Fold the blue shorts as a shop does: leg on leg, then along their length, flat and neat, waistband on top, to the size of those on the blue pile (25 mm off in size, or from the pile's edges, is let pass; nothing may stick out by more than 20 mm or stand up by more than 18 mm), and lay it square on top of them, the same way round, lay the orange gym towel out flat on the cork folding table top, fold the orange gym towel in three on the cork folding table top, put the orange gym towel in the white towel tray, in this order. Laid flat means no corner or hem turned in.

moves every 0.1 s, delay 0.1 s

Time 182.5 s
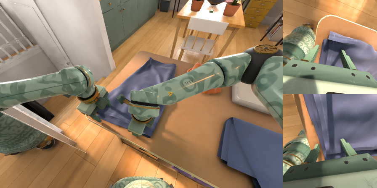C553 R497613294490599512537492593069e571543305 L459613307509600503537494593069e387557278 E500553

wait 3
L500500500
R500501500
L501501500
hold
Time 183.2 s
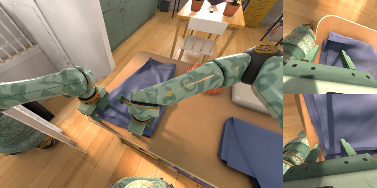C553 R497613294490599512537492593069e571543305 L459613307509600503537494593069e387558278 E500553

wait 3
L500500499
L500501499
hold
hold
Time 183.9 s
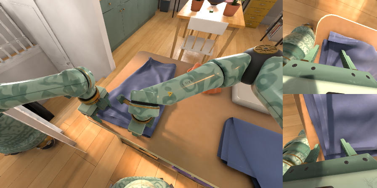C553 R497613294490599512537492593069e571543305 L459614307509600503537494593069e387558278 E500553

L500500500
hold
hold
hold
L500500500
L500501500
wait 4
L500501499
hold
hold
hold
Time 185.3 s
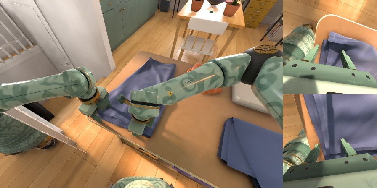C553 R497613294490599512537492593069e571543305 L459614307509600503537494593069e387558278 E500553

hold
R501501501500500500491 L500501501500500499493
R501501502500500500482 L501501502500500499484
R501501504 L502501504
R502501504501500500490 L502501504501500500490
R502501504 L502501504
